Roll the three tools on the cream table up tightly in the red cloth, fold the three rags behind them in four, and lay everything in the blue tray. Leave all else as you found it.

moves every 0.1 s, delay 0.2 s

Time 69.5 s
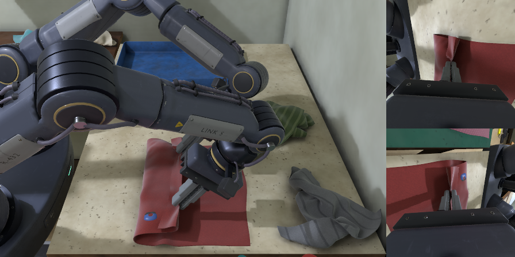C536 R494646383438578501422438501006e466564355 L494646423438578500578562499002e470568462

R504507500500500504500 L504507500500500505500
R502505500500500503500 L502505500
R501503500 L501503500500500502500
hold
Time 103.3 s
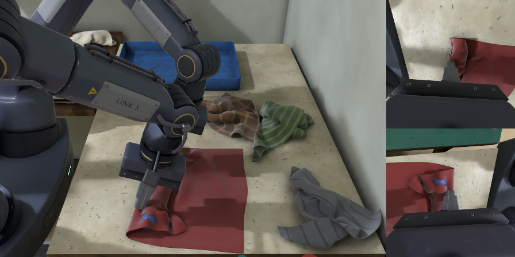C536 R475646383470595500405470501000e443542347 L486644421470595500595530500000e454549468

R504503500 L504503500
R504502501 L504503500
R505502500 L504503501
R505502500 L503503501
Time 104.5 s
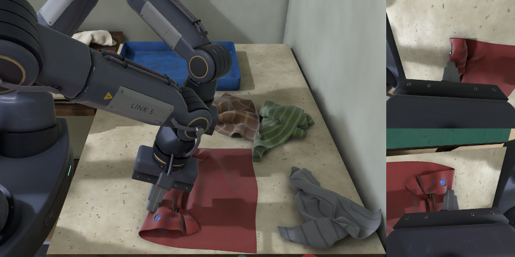C536 R480648383470595500405470501000e447545348 L491644421470596500596530499000e457551466

R503502500
hold
hold
hold
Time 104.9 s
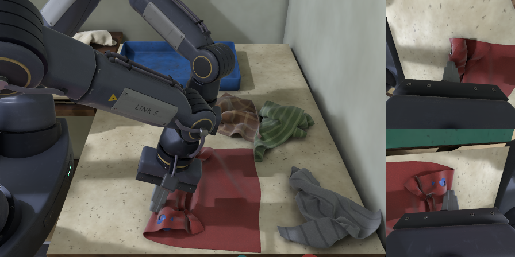C536 R482649383470595500405470501000e448545348 L493644421470595500595530499000e457552466

hold
R499498500500500500528 L499501500500500500528
R499494500 L499499500
R498487500 L499494501
R498481500 L499489501
R502477500500500499500 L502487500500500499500
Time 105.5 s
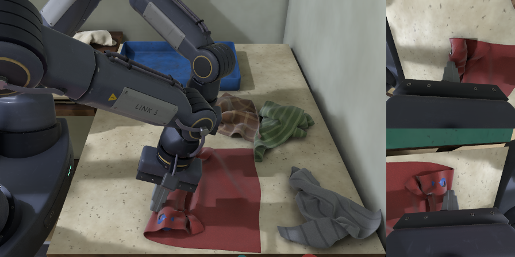C536 R482647383470595500405470501006e446545348 L493643421470595500595530500007e457551466

R508478500500500498500 L506486499500500498500
R517483500500500497500 L513489499500500497500
R526489500500500495500 L520492498500500495500
R535494499500500494500 L526496498500500494500
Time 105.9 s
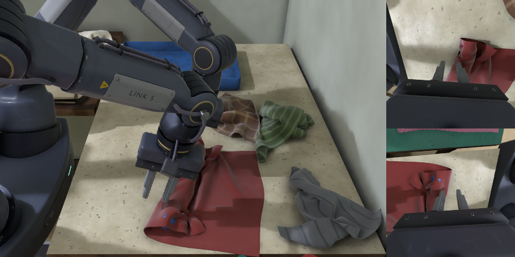C536 R484639383472596500404472501028e443543347 L495638421472596500596528500028e456550466

R540496499500500493500 L529497497500500493500
R543498499500500493500 L531498498500500493500
R542498499500500492500 L531498498500500493500
R543498499500500492500 L532498498500500492500
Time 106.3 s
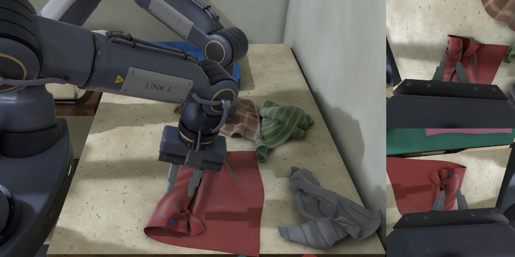C536 R499636383480598500402480501028e449546349 L506637420480598500598520500028e458553463

R541498499500500492500 L530498497500500492500
R538498499500500493500 L528498497500500493500
R533498499500500494500 L524498498500500494500
R523498499500500496500 L517498499500500496500
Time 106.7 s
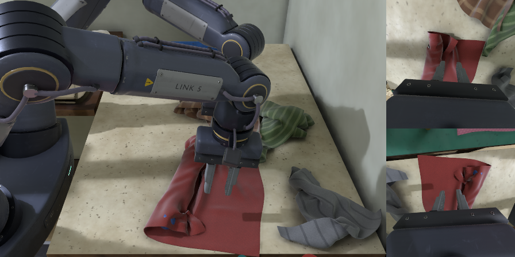C536 R516635382490599500401490501028e455552352 L519636419490599500599510500028e462557460

R514498500500500497500 L510498500500500497500
R506499500 L504499500
hold
hold
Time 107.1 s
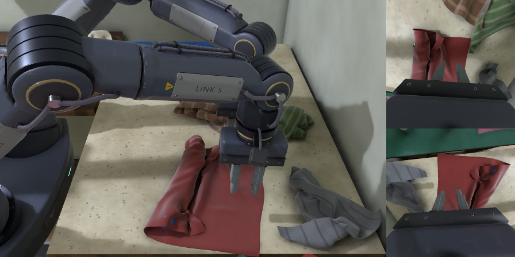C536 R525635382495600500400495501028e458555353 L526636418495600500600505499028e463559459

hold
R500501500 L500501500
R500504500500501499500 L502504500500501499500
R502509499500504498500 L504508500
R502512498500506498500 L506512499500502499500
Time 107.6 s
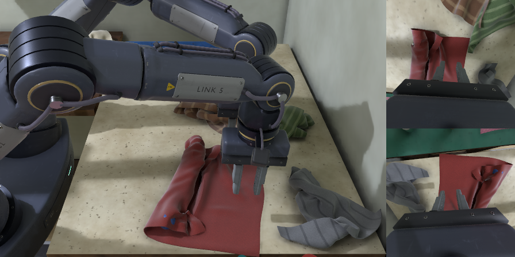C536 R526636382495600500400495501028e458555353 L526636418496600500600504499028e464559458

R503516497499507498500 L509515499500502498500
R504518497499507498500 L510518499500502497500
R504519498500506498500 L509519500500502498500
R503519498500506498500 L507520499499502498500
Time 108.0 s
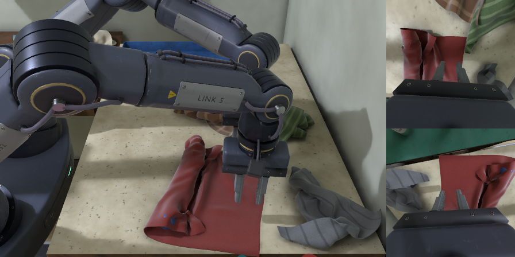C536 R528643381498600500401498512028e460556354 L530643418498600500600502496028e466563457

R502519498500504498500 L505518499
R501517499500503498500 L502516500500501499500
R500512499 L501512500
R500508500 L500508500
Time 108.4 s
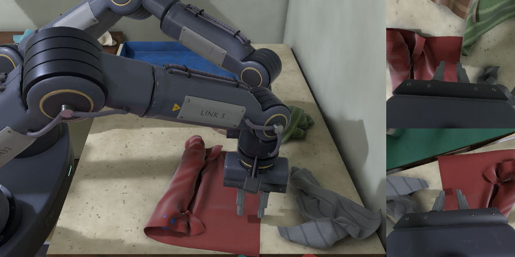C536 R529650380500600500401500517028e462559354 L532650417500600500600500494028e469567456

R499504500
L499500500
hold
hold
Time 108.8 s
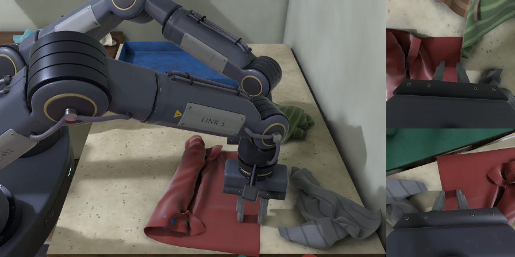C536 R529653380501600500402501517028e462559354 L533653417500600500600500494028e469568456

hold
R499500500 L499501500
R499502500 L499502501
R499503500 L499503501
R499503500 L499503501
R499504500
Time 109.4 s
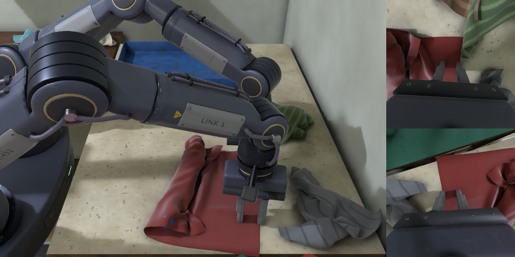C536 R529653380501600500402501517028e462560354 L533653417500600500600500494028e469568456

hold
R499503500
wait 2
R498503500500500500493 L498503500500500500493
R496502500 L496503501
R494502500 L494503501
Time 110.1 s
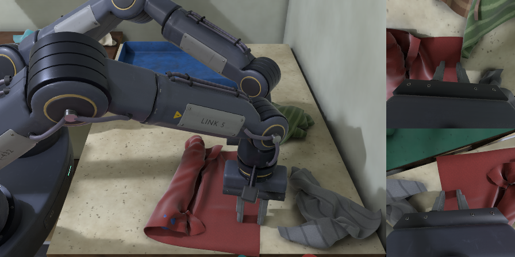C536 R529653380501600500402501517028e463560354 L533653417500600500600500494028e469568456

R493502500500500500493 L493502500500500501504
R495502500500500500493 L494502500500500501493
R497502500500500501493
R498502500499500501495 L497503500
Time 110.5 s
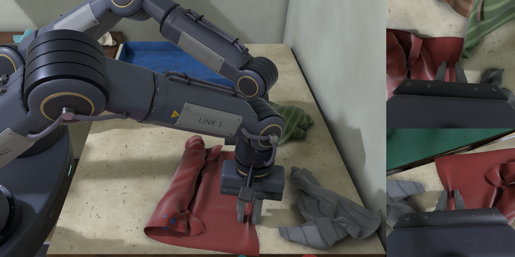C536 R527653380501600500402501517014e462558354 L531653417500600500600500494021e469567457

R498503500500500500497
R498502500500500500497
L498502501500500500495
R498502500500500500497
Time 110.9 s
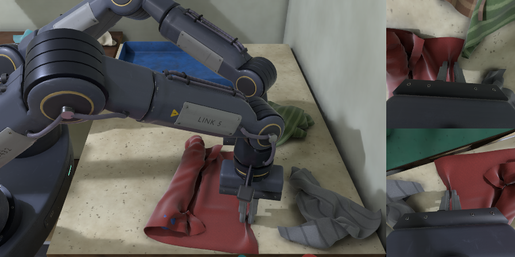C536 R527653380501600500402501518002e462558354 L531653417500600500600500494014e468566457

L499502501500500501497
hold
R499502500499500501504 L499502500500500500497
hold
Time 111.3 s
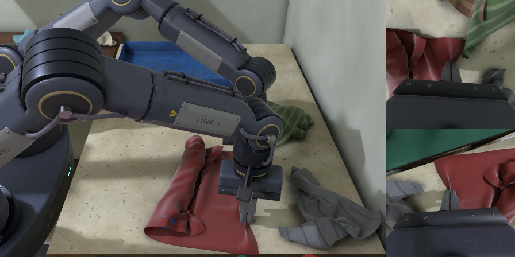C536 R527653380501600500402501518002e461558354 L531653417500600500600500494003e469566457

hold
L499502500501500501504
hold
L499502500500500500500
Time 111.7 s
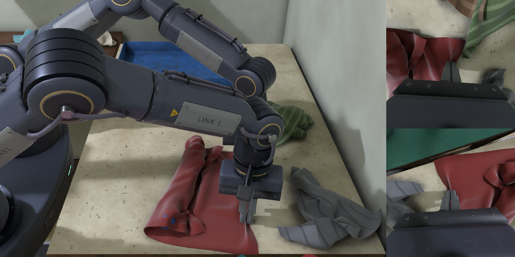C536 R527653380500600499402501518002e462559354 L531653417500600500600500494002e468566457

hold
hold
R498500500 L498500501
R497497500 L497497501500501500500
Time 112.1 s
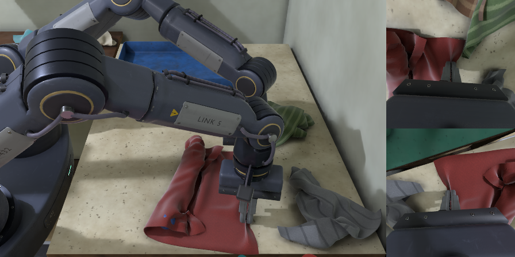C536 R527653380500600499402501518002e462559354 L531653417500600500600500494002e468566457

R495490500501500500500 L495490501
R493483500 L493484500500501500500
R491479500500500499500 L491480500500501500500
R489478501500500498500 L490479501500502499500
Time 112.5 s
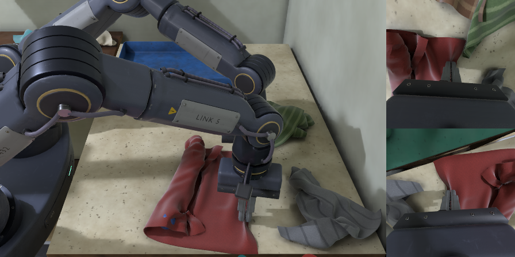C536 R525650380500600500402500518002e460556353 L529650417500600500600500493002e467564458

R487478501500500498500 L488479502500502498500
R486479502500500498500 L487480502500502497500
R484481502499500497500 L485483502500501497500
R483484501499500496500 L484485502499501496500
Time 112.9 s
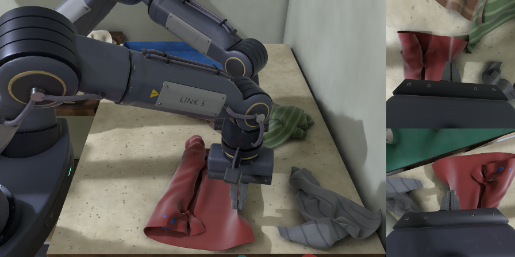C536 R521641380503600500402503518002e453550351 L525642418503600500600497491002e462557460

R481485501499500495500 L483487502499502495500
R480486501499500494500 L483487502499502495500
R479488502499501494500 L482489502500502494500
R480490502499501494500 L482490502500502494500
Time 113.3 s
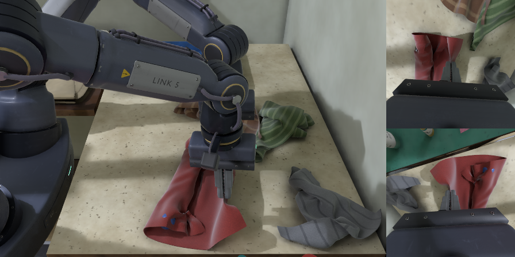C536 R513635381510599499402510518002e444542350 L518636419510600498599490489002e454549464

R478492502498501493500 L481493502499502493500
R477494501498501492500 L481495502499502492500
R476497502498501492500 L480497503499502491500
R476498502498501491500 L480498503499502491500
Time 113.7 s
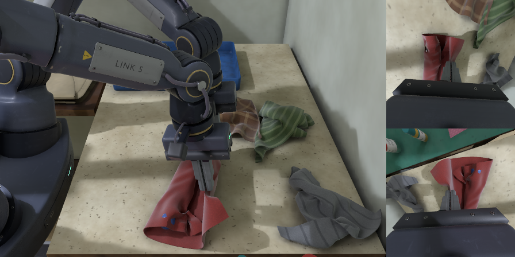C536 R505632382520598496404520519002e434537349 L511633419519598497597480486002e446542468

R477499502498501491500 L480499503498502491500
R476501502498501491500 L480501503499502491500
R477504501498501491500 L481503503499501491500
R479506501498501491500 L483504502499501491500
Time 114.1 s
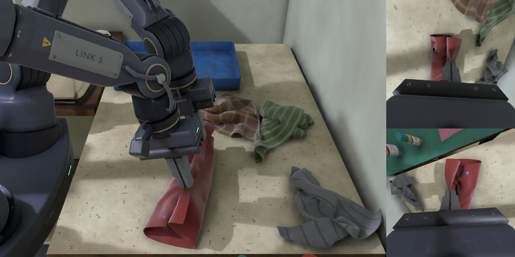C536 R495632383532594494408533519002e424532348 L503633420532595494593467484002e436537471

R480507501498501491500 L483506503499502491500
R479509501498501491500 L483507503499502490500
R480510501497501491500 L484508503498502490500
R480511501497501491500 L485509503498501491500
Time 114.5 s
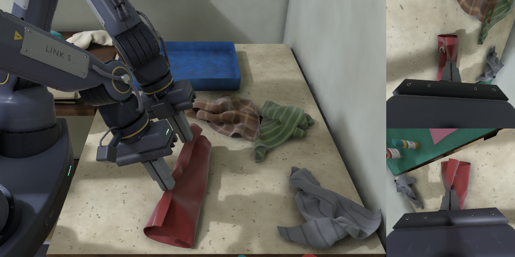C536 R487635384544589491413545519002e418530349 L496635421544589491588455482002e429533471

R482512501497501491500 L487511504499501491500
R484513501498501491500 L488512503499501491500
R486515500498501492500 L489513503499501491500
R487515500498500493500 L491513503499500492500
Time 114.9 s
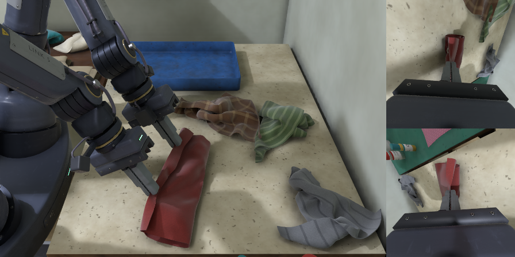C536 R480640385555583488419556519002e417529355 L491640422554583487581444482002e424531465

R489514500498500494500 L493514503499500494500
R492513500498501495500 L495513502499500495500
R493513500499501496500 L497512502499500496500
R495511499499501497500 L498510502500499496500
